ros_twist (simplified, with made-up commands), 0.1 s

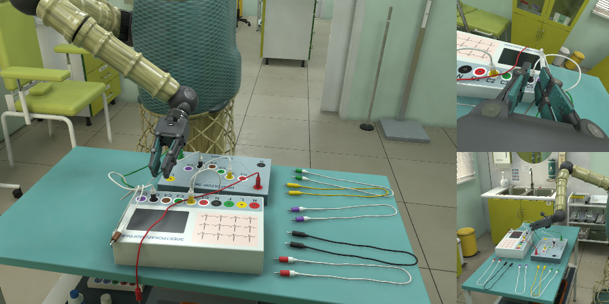R 700 208 138, 90 5 -43, 6 -100 0, 19. Camera 1505 591 664, -85 -22 -48, -26 97 2

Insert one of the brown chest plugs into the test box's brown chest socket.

twist: {linear: {x: 0.003, y: 0.001, z: 0.142}, angular: {x: -0.11, y: 0.52, z: 0.40}}
gripper: {position: 0.019}
